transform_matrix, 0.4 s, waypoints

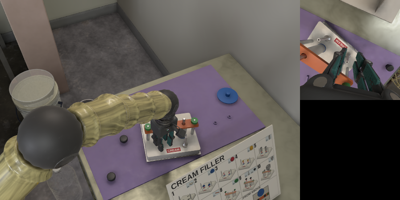R 786 -320 122, 1 0 -100, -98 18 -1, 29. Base. Camera 306 -736 1132, 45 45 -77, 71 -70 0
matrix: -0.177 -0.984 0.009 0.786 -0.984 0.177 0.005 -0.320 -0.006 -0.008 -1.000 0.122; gripper: 0.029
base: 0.000 0.000 0.000

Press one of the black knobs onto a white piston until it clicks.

matrix: -0.186 -0.983 0.003 0.715 -0.983 0.186 -0.001 -0.296 0.000 -0.003 -1.000 0.125; gripper: 0.048
